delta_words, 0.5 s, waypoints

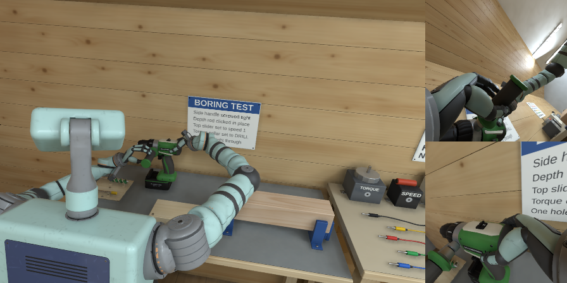R -150 558 1072, -82 57 4, 5 0 100, 53, tips 13 9 104, 17 75 105, 3 74 105. L -235 552 973, 99 16 -5, -16 99 2, 25, tips 14 -20 104, 19 -57 105, 3 -57 105. Base. Camera 776, 2 43 90, 100 -5 0

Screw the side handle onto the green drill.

R right 1 down 2 near 2 tipright 1 close 15t502535490i500472496m502484497 L down 4 near 1 tipnear 1 tipright 1 close 15t502467486i498521492m500510496 B500500500
